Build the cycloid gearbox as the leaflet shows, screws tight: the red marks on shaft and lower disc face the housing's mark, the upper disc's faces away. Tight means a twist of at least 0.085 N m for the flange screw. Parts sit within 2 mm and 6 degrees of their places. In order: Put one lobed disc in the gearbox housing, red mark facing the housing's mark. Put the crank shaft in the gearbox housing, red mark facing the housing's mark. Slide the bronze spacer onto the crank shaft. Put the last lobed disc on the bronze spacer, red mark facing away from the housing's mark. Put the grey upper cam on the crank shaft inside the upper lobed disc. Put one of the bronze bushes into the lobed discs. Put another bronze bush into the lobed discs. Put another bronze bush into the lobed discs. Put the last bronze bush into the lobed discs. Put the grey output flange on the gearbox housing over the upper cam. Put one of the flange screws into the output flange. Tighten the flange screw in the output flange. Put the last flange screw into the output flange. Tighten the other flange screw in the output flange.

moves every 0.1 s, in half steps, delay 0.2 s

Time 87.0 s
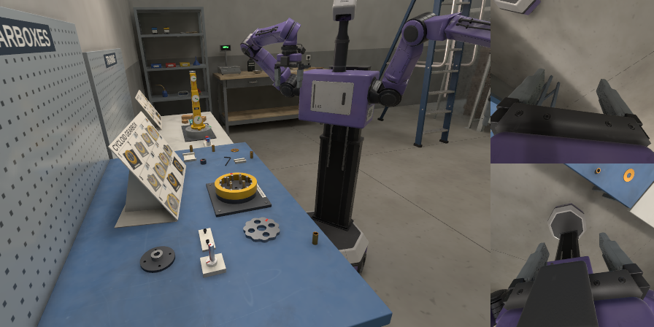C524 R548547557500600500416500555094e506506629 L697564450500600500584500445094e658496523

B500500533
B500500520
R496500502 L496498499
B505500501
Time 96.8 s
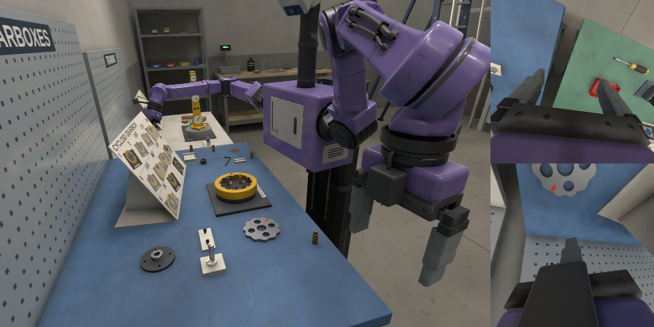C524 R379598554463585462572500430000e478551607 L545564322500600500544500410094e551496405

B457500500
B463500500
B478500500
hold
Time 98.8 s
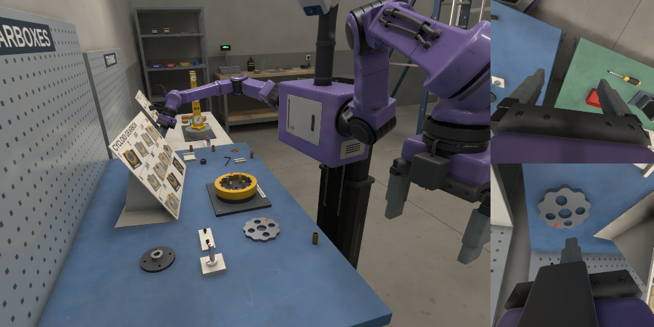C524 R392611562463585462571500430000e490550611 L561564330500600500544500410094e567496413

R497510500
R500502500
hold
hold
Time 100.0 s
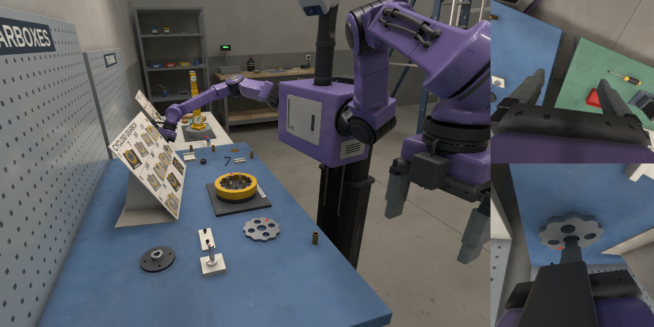C524 R391625562462584462570500429000e487551609 L562564330500600500544500410094e567496413

hold
hold
hold
hold
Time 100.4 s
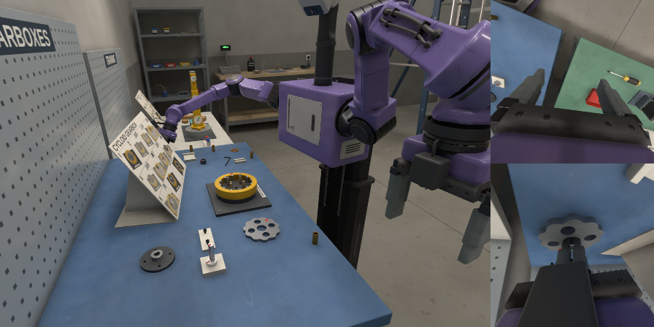C524 R391625562462584462570500429008e487551609 L562564330500600500544500410094e567496413

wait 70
R500472500
R503442500500502500500
R514404496500512500500
R532384490500522500500
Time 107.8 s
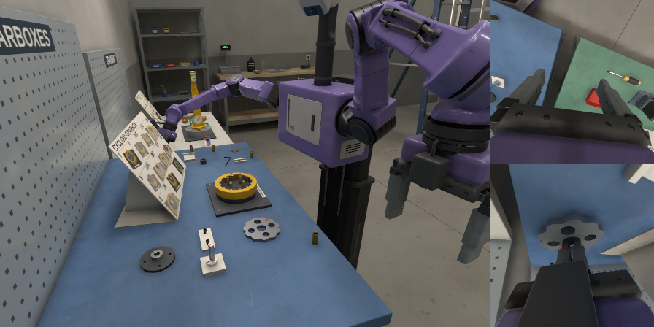C524 R391622563462585462570500429008e488551610 L561564330500600500544500410094e567496413

R555376475500530500500
R570378460499534502500
R585392443499534502500
R594406432499534502500
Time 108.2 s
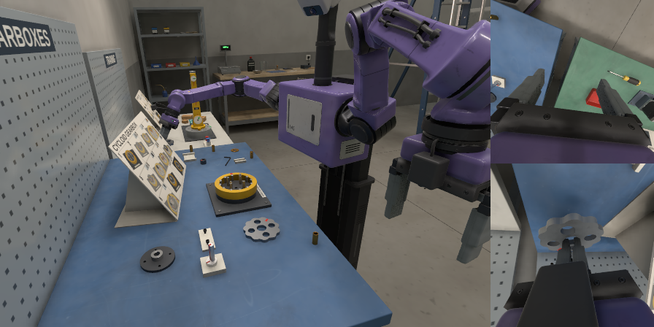C524 R399602559457585469558500419008e496554616 L562564330500600500544500410094e567496413

R601422423500534500500
R606432417500536500500
R609444411500536500500
R610454410499534502500
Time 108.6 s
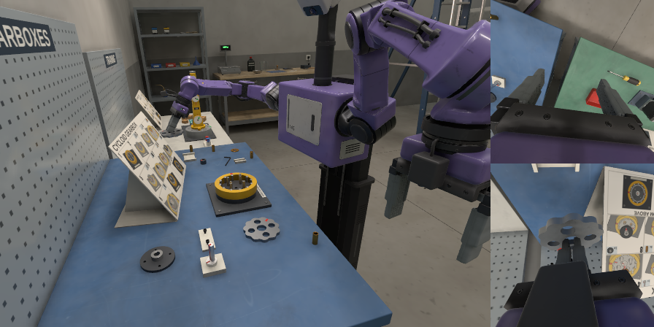C524 R416588547452585479540500408008e499558618 L562564330500600500544500410094e567496413

R610464407499534502500
R610472404499534502500
R611478400500534500500
R612488398498534499500
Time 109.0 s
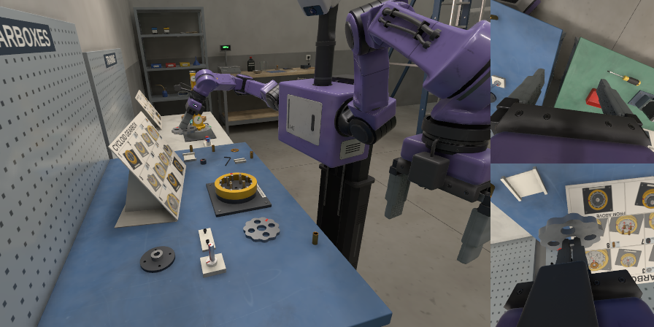C524 R435582531447584490519500402008e494546614 L562564330500600500544500410094e567496413

R610496397498534499500e445386391
R606502396500534500500
R605510395500534500500
R602518392500534500500
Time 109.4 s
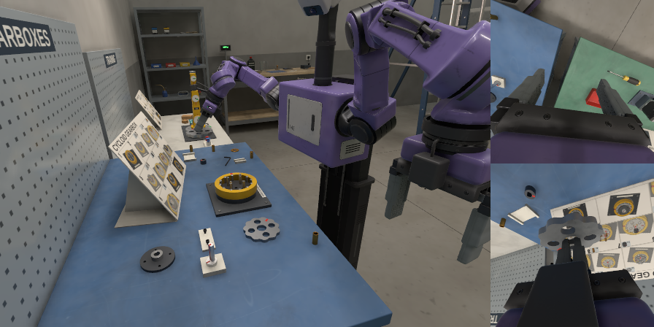C524 R453581513447585501498500400008e485525596 L562564330500600500544500410094e567496413

R600530391497534500500
R596538390497534500500
R588548389497532500500
R580558392500532500500
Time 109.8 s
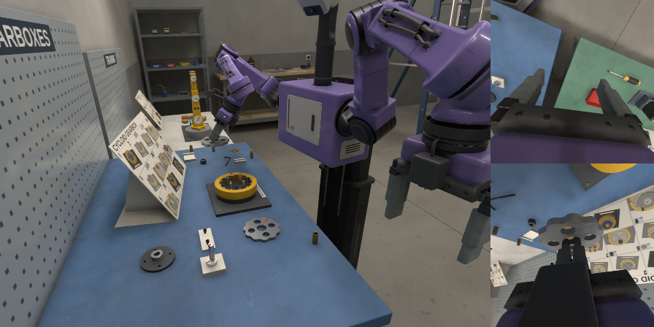C524 R471586495448585512477500403008e478515565 L562564330500600500544500410094e567496413

R568566401498530499500
R555568410498528499500
R538558430497524500500
R524546450499518502500
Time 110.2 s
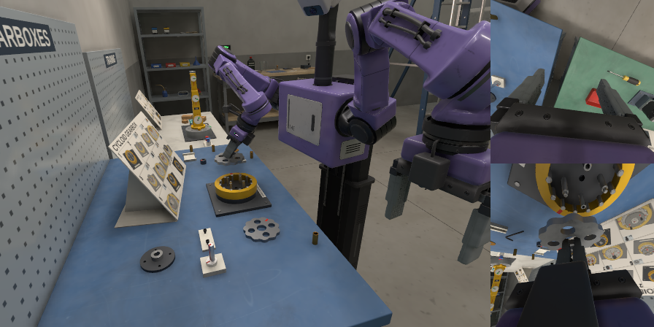C524 R483597477452585522458500409008e477519536 L562564330500600500544500410094e567496413

R513526472
hold
hold
R502498501
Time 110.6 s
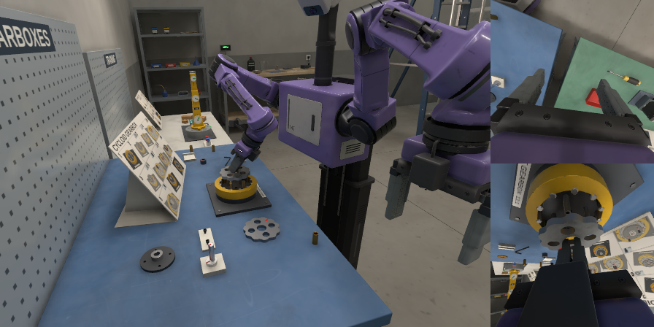C524 R486603470453584526451500413008e478524526 L562564330500600500544500410094e567496413

hold
hold
hold
hold
hold
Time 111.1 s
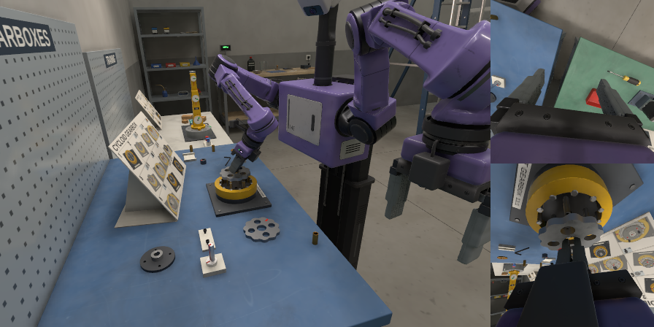C524 R486604470453585526451499413008e478524526 L562564330500600500544500410094e567496413

hold
R501512498
R501526498500500497500
R501534498
R500528500
R500520500
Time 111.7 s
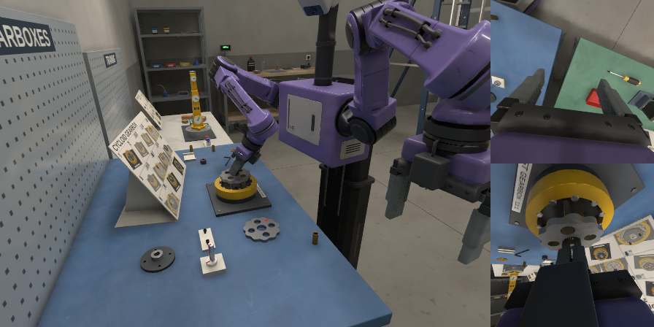C524 R486607470454585525451500413009e477527525 L562564330500600500544500410094e567496413

R500516500
R503520500
R503526500
R500532500
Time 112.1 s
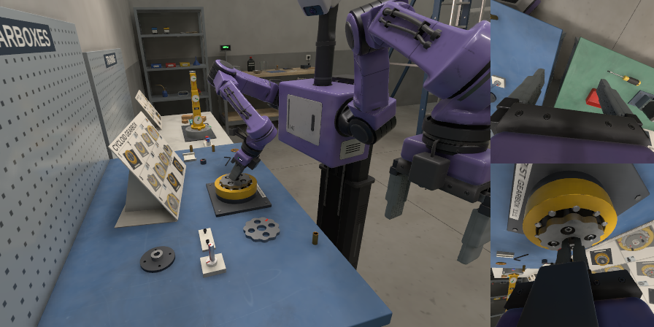C524 R486611470454585525451500413009e477529524 L562564330500600500544500410094e567496413

R500528500
hold
hold
R502500501
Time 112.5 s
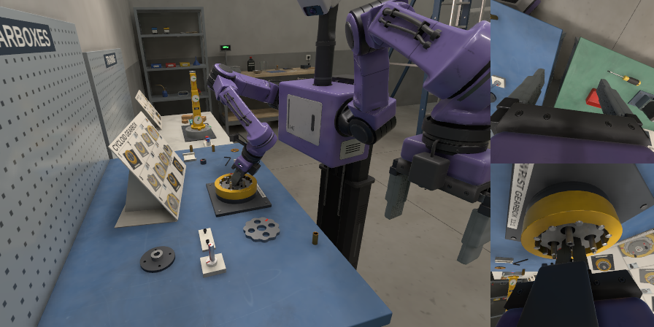C524 R486617470454585526451500413009e476532522 L562564330500600500544500410094e567496413

hold
hold
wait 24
R500500500500502500495
hold
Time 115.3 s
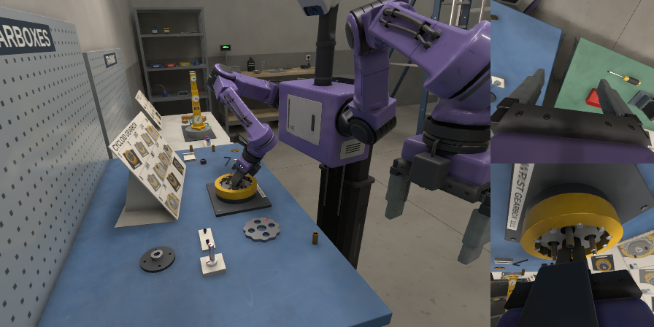C524 R486617470454585525452500413008e476532522 L562564330500600500544500410094e567496413

hold
hold
R500494500 L493500502500496500460
R500464500 L461496509500480500460
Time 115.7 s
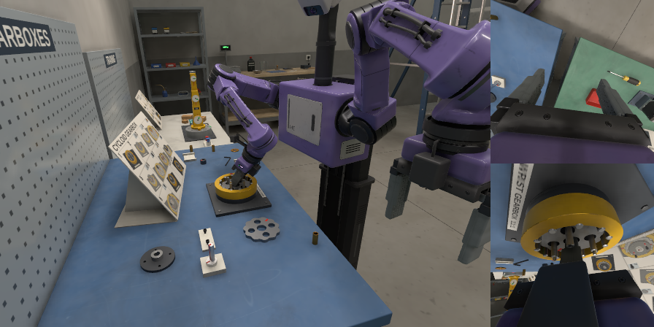C524 R486617470454585526451500413000e476532522 L562564330500600500544500410094e567496413

R500430500 L421496520500460500463
R499400502 L384508535500442500500
R495394509500500497500 L368528548500434500500
R483404538493500489500 L364546558500430500500
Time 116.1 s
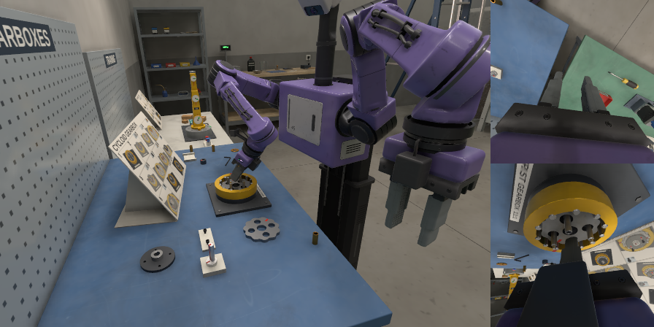C524 R486607469454585526451500413000e478527525 L551564333500600500561500420036e561497415

R472422573488500480500 L366556562500428500500e422532546
R459440604485500471500 L371560566502428501500e423536548
R453450620485500469500 L370560571499428502500
R451460626485500469500 L374562572499428502500
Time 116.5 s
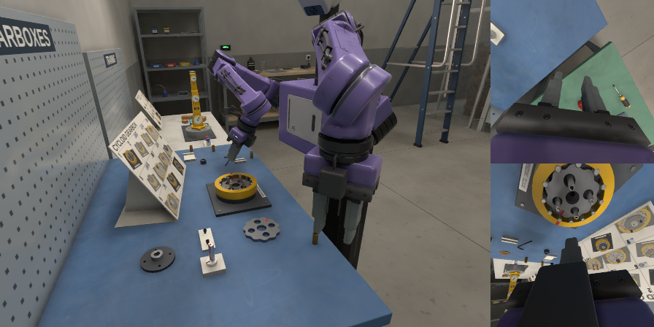C524 R482592479463590520451499413000e474520545 L527573343501600500589500454036e547502423

R454464626483500470500 L378566573499428502500
R455468624485500469500 L382568575500428503500e456534536
R454470623485502469500 L385568578500428503500e473524522
R455476619486502470500 L385566584502428501500e487512510
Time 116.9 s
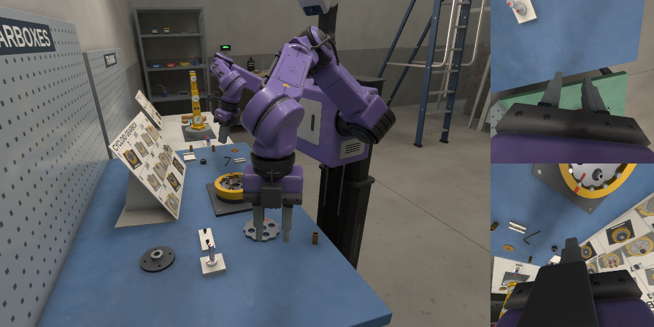C524 R474584501480598510452499413000e475526579 L505585356501600500600499496036e536509431

R459482607488500474500 L391564586502428501500e492510504
R467488585491500479500 L400558588500432503500e492508504
R477494562494500485500 L415552585499438502500e492508506
R489498535 L437540575499450502500e495504509
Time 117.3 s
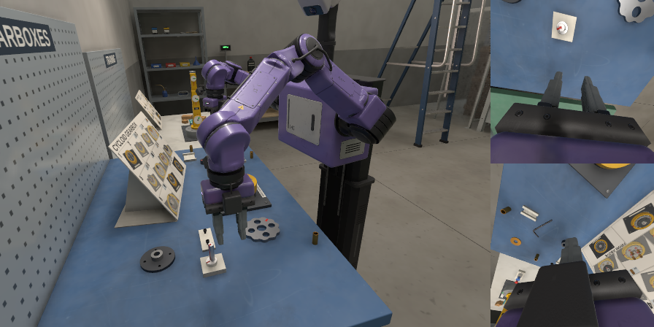C524 R466581521497600501451499413000e484536602 L486596371501600500592499539036e534512433

R494500516 L460526560499464502500e499498510
L482514537500480503500
L494504516502490501500
hold
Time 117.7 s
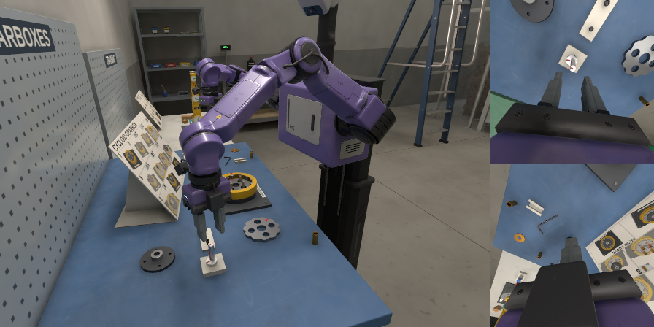C524 R465580525501600500451500413000e486539605 L477602383500600499580500561036e533512434

R501500498500500500500
R500500500
L500502500500502500500
L498520499500508500500e498506487
L496542499500512500500e497512476
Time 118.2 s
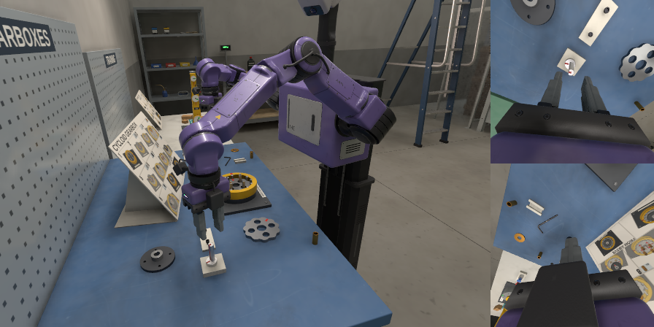C524 R465580525501600500451500413000e486539605 L477602383500600500579500562036e533512434

L496554499500510500500e492516475
L497552497
L498542499
L502536501
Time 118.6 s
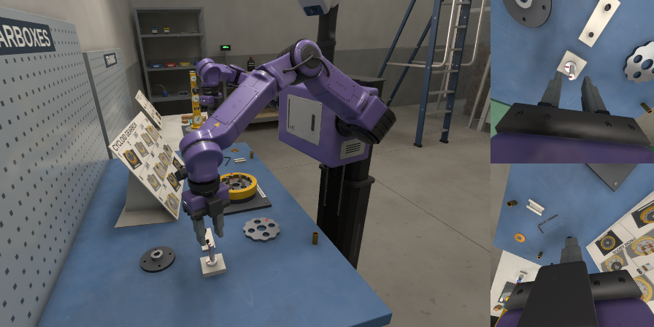C524 R465580525500600500451500413000e486539605 L476609383500600500582500557036e532515431

L502522501
hold
hold
hold
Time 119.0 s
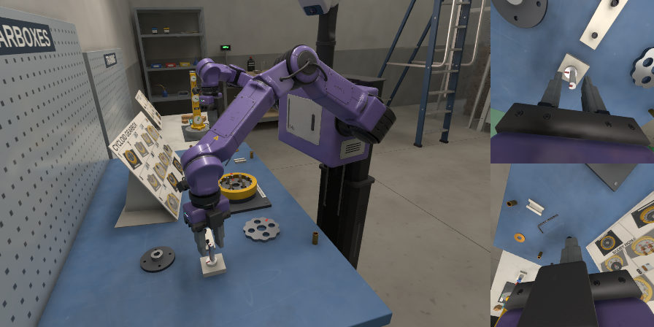C524 R465580525501600500451500413000e486539605 L476615383500600500582500557036e531517430

L500500500500500500464
hold
L500500500
hold
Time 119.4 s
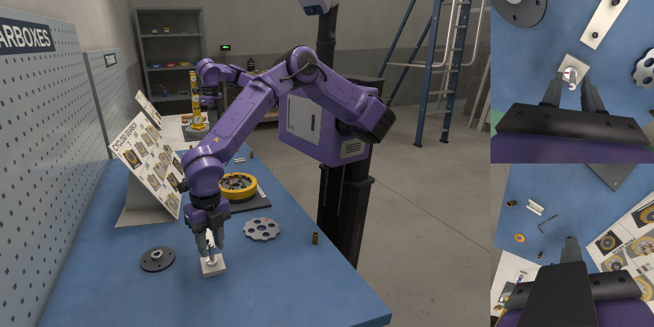C524 R465580525500600500451500413000e486539605 L476615383500600500582500557011e531517430

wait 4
L500474500
L499448502
L495414509
L490398521
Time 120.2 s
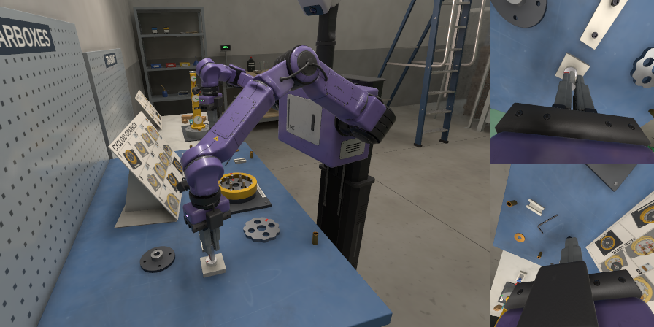C524 R465580525501600500451500413000e486539605 L476612383500600500582500557011e532515430

L486394532e533458520
L483402538e531462516
L483424538e524474512
L484446531
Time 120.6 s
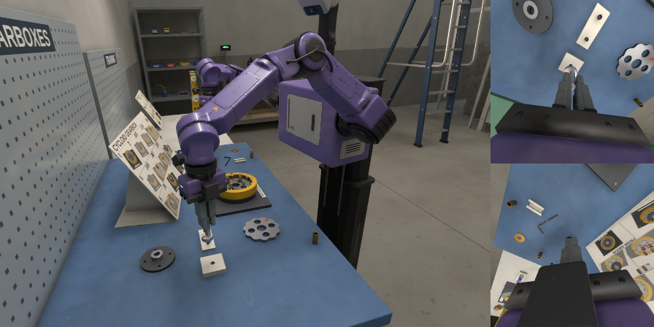C524 R465580525501600500451500413000e486539605 L474594388500600500582500557011e537508434

L490472521
hold
hold
hold
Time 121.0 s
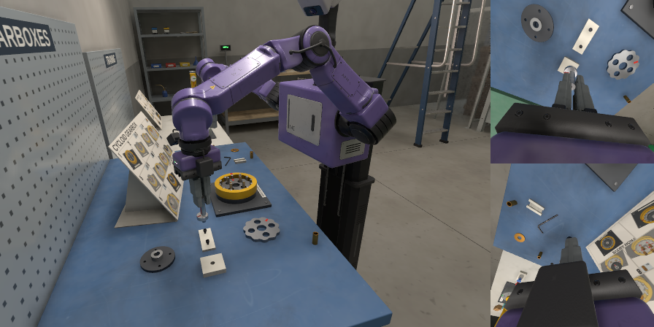C524 R465580525501600500451500413000e486539605 L472587392500600500582500557011e539506436

B500500499
B500500489
B500500471
R500500503 L499498504 B500500453
L496498507 B500500442
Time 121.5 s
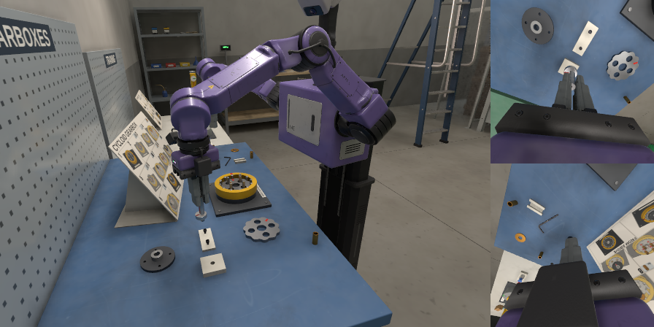C524 R465580528500600500449500414000e489539608 L468587395500600500584500555011e536506437

B500500442
B500500451
B500500470
L502500494 B497500489
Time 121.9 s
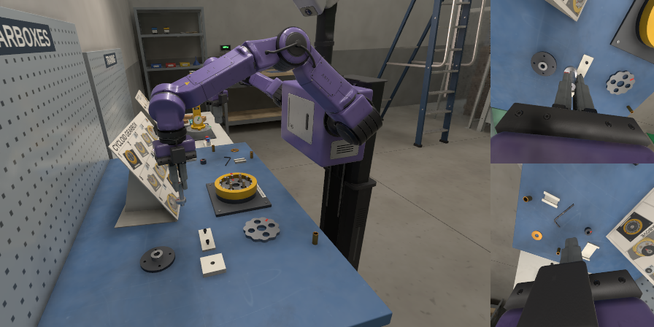C524 R470581547501600499436500423000e506539621 L452587415500600500591500541011e526506444

L504500493 B486500500
R501498496 B471500502
B456500501
B446500500
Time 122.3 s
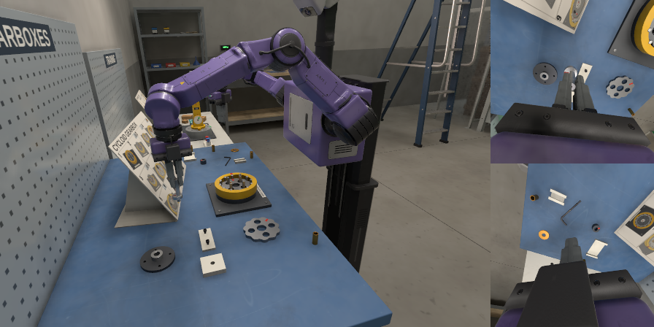C524 R474581549501600500434501425000e513539623 L454588417501600500592499539011e530506446

B441500499
B443500499
B451500500
B463500500
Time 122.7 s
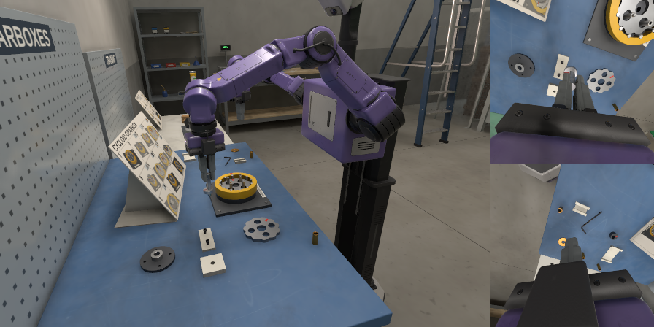C524 R498580555500600500434500425000e535539629 L478587423500600500592500539011e551506452

B479500500
B493500504
R493504499 B500500512
B501500516
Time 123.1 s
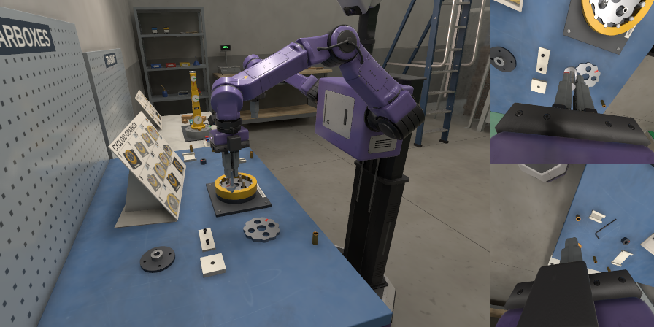C524 R508580557500600500434500424000e545539631 L488586426500600500592500539011e562506454

B501500512
hold
hold
hold
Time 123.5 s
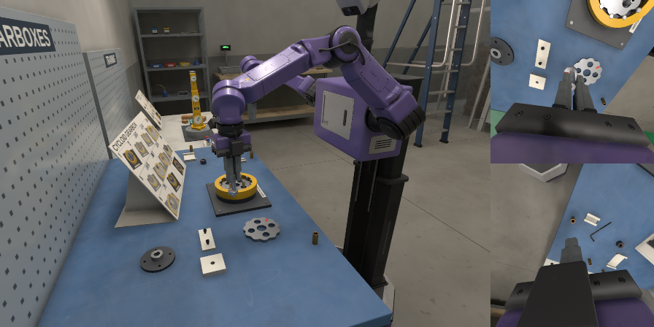C524 R506580553500600500437500422000e541539629 L490587421500600500591500542011e563506452

hold
hold
hold
hold
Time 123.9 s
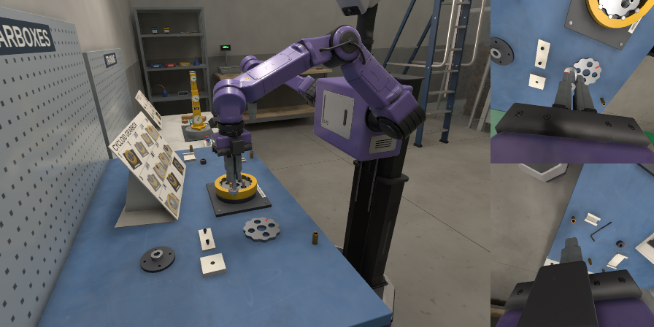C524 R506581554501600500437500422000e541539629 L489587421500600500591500542011e563506453

hold
hold
hold
hold
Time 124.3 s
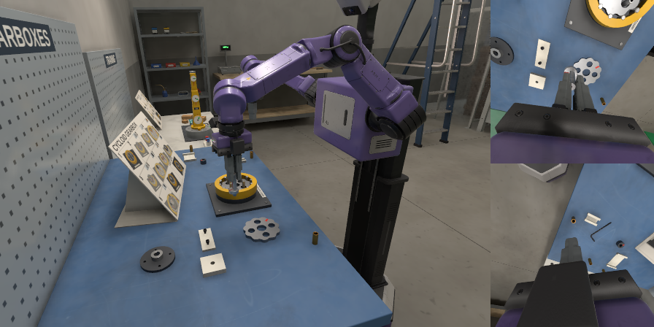C524 R506580554500600500437500423000e541539629 L490587421500600500591500542011e563506453

L502502520500522500500e508492491
L499506544500546500500e512488492
L497508568500572500500
L498510580500584500500
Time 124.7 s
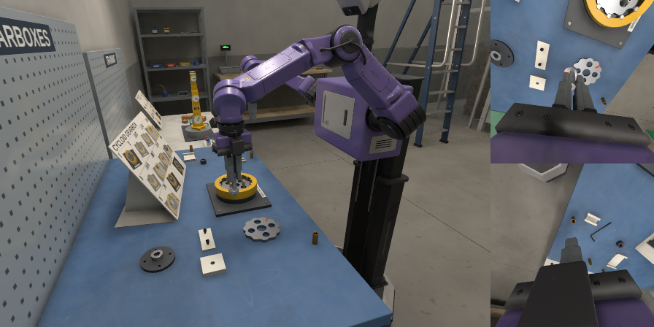C524 R506580554500600500437500423000e541539629 L490588424500600500595500532011e564505452

L497510587500590500500
L499512588500592500500
L499512588500594500500
L497510587501594498500
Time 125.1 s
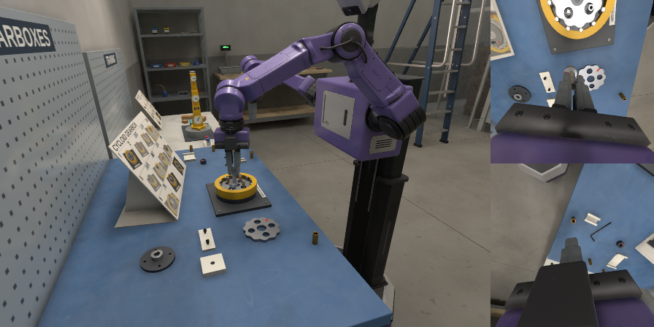C524 R506580554500600500437500423000e541539629 L489590439500600499598500479011e566503454

L497508587501594498500
L497508587501594498500
L499508588502592501500
L498510582502588501500
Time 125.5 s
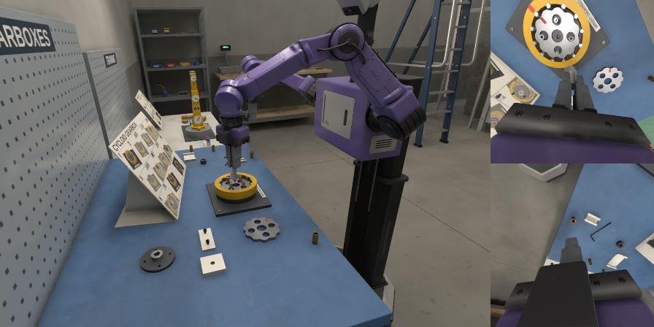C524 R506580554500600500437500423000e541539629 L489591454501600500570499429011e566504455

L500522565502570501500
L499536544500548500500
L500550521500524500500
L501550508
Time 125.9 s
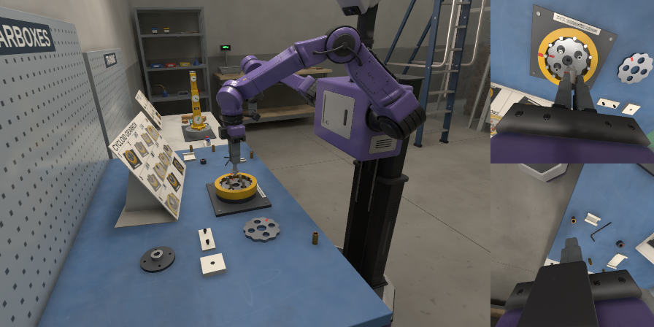C524 R506580554500600500437500423000e541539629 L488595467500600500531500405011e564505456

L502536501
L500516500
hold
hold
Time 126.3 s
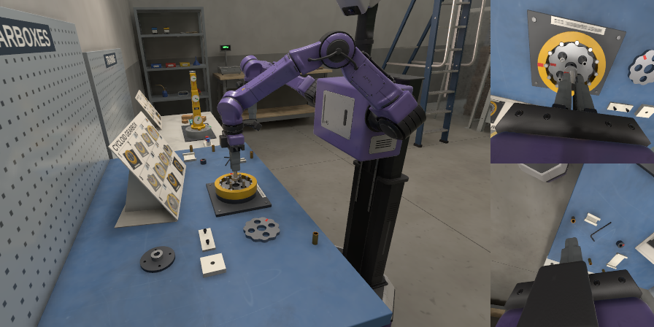C524 R506580554500600500437500423000e541539629 L488602468500600500527500404011e562508457

hold
L500510500
L498522499
L501526498
L501520498
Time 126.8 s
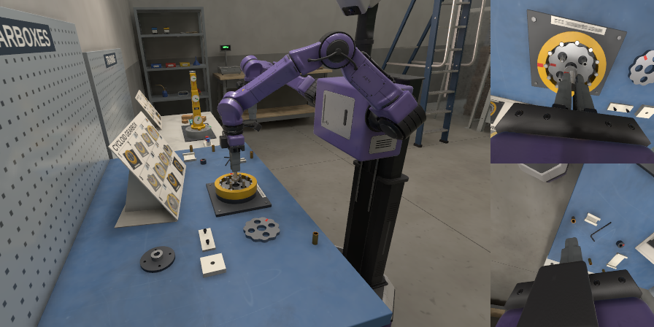C524 R506580554500600500437500423000e541539629 L488603468500600500527500404011e561508457

L500516500
L500516500e492508488
L500518500e491510482
L500518500e491510482
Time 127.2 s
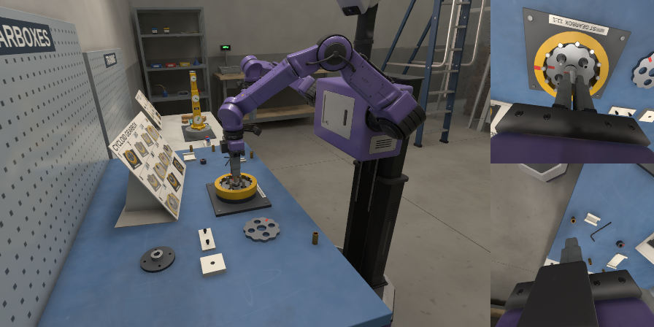C524 R506580554500600500437500423000e541539629 L488607468500600500527500404011e560510457

L500516500
hold
hold
hold
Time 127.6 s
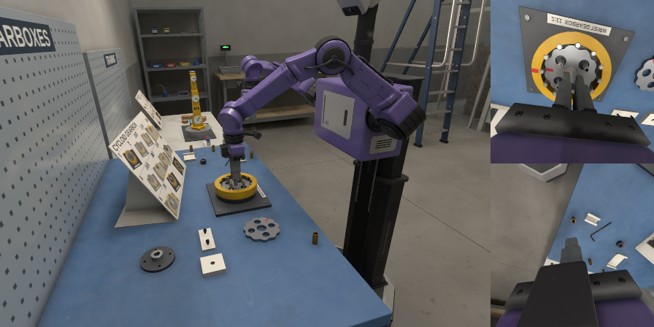C524 R506580554500600500437500423000e541539629 L488610468500600500527500404011e559511454

hold
L500502500501500498513
hold
hold
hold
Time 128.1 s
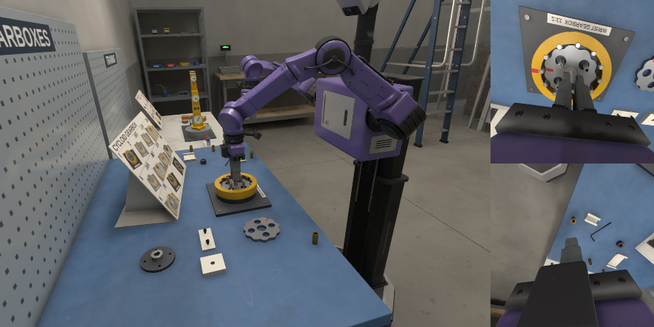C524 R506580554500600500437500423000e541539629 L488610468500600500527500404024e558511454

R490516512500498500540 L500478500
R472544534500494500540 L500442500
R454574555500490500540 L504408495
R442594572500488500540 L511394491
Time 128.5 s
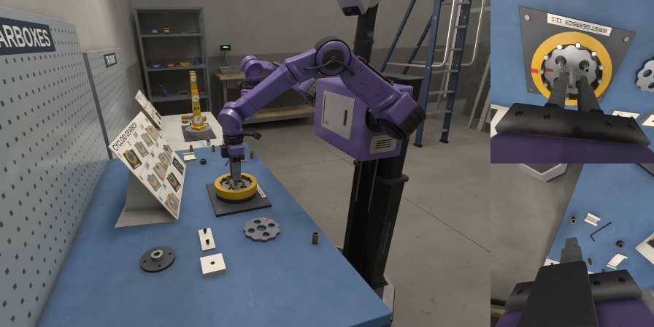C524 R505582555500600500437500422000e542541630 L488608468500600500527500404024e560510454

R437602578500486500540 L534414469
R434608578502486501540 L568454435500500500500
R435606574502486501522 L597494407
R442600566500486503500 L612516393
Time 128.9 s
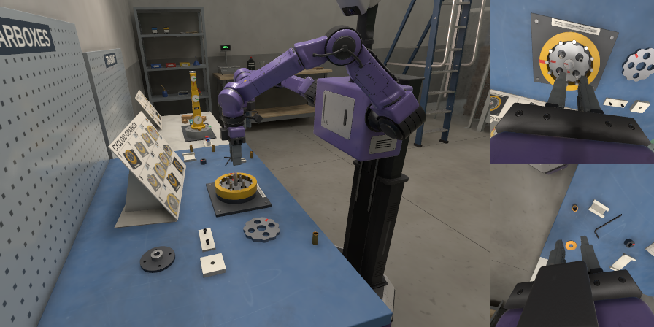C524 R495598567501600499443500418054e545548634 L491592465500600500527500404024e569501451

R452584557500488503500 L614524390
R465566544 L614526390
R476544529500494503500 L610526394
L605522400
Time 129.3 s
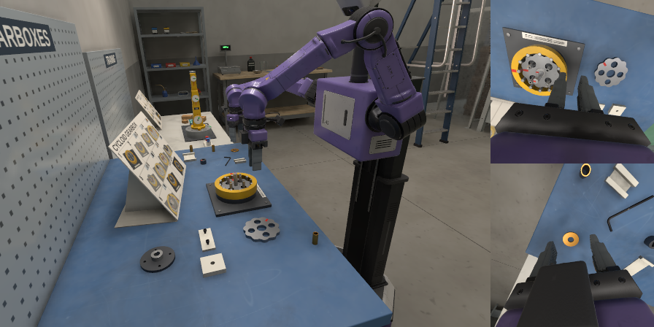C524 R485615578501600500450500413062e546552635 L510594446499600501527501404024e583493440

R495506503 L591518414
R500500500 L571512434
L546506458
L522502480
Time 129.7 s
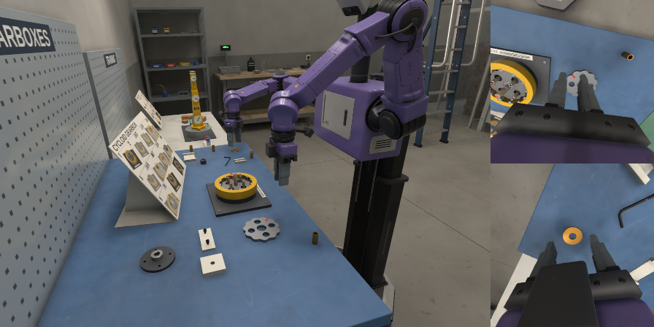C524 R483619581500600500452500412062e546553635 L528597430499600501527501404024e595490433

hold
L501502498
hold
hold
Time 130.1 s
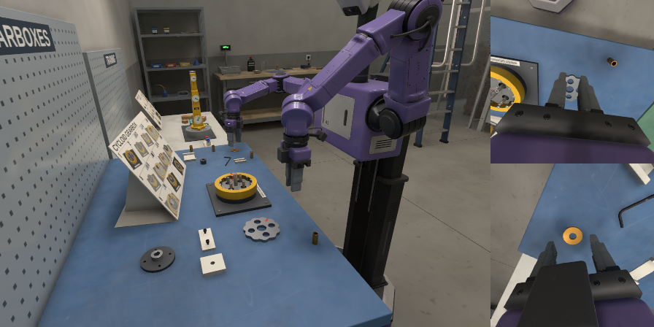C524 R483619581500600500452500412062e546553635 L532598426500600501527501404024e597490432

hold
R499520502
R497542500501502498500
R497552500
